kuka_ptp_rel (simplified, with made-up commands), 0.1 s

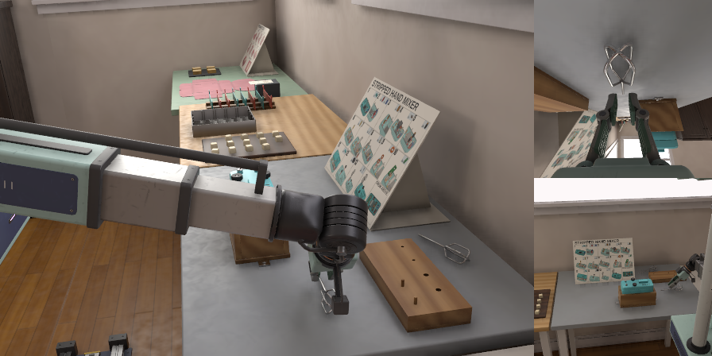R joints 10 77 101 101 41 -86 76, 691 42 42, 2 66 -75, -100 4 1, 19. Torso joints 686. Base. Camera 493 -791 562, 12 93 -36, 99 -14 -5

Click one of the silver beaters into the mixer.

PTP_REL {A1 0.05, A2 -0.49, A3 0.6, A4 0.6, A5 0.02, A6 0.34, A7 -0.36}
